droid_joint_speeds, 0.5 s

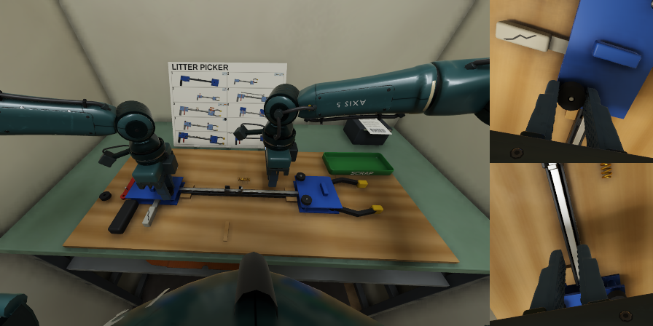R joints 107 22 -110 99 -76 75 -18, 437 -56 81, -1 -1 -100, 100 1 -1, 14. L joints 115 50 -124 116 99 -70 153, 407 221 57, 0 -1 -100, 100 6 0, 26. Torso joints 328. Base. Head 2 43. Camera 112 3 441, 73 3 -68, 4 -100 0

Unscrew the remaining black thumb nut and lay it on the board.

[0.00, 0.00, 0.00, 0.00, 0.00, 0.00, 0.00, 0.87, 0.00, 0.00, 0.00, 0.00, 0.00, 0.00, -0.03, 0.67, 0.000, 0.000, 0.000, 0.000, 0.00, 0.00]
